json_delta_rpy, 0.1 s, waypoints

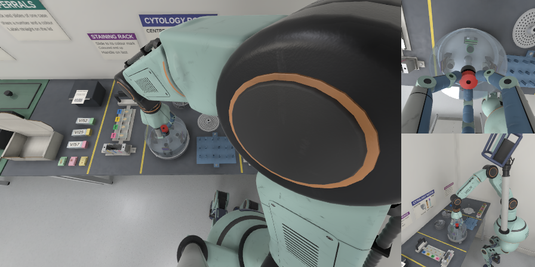R 235 437 149, 1 0 -100, -13 -99 0, 28, tips 0 -21 146, 20 12 147, -19 11 147. Base. Head 17 66. Camera 31 227 671, 39 12 -91, 28 -96 0

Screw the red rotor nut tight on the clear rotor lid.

{"arm": {"position": {"x": 0.2, "y": 0.3, "z": 1.1}, "rotation": {"roll": 0.0, "pitch": 0.0, "yaw": 12.7}, "grip": 0.25, "thumb": {"thumb_x": 0.0, "thumb_y": -3.9, "thumb_z": 0.0}, "index": {"index_x": 3.8, "index_y": 1.5, "index_z": -0.2}, "middle": {"middle_x": -3.0, "middle_y": 2.1, "middle_z": -0.1}}, "base": {"forward": -0.6, "left": 0.3, "turn_left": 0.0}, "head": {"pan": -0.1, "tilt": -0.3}}
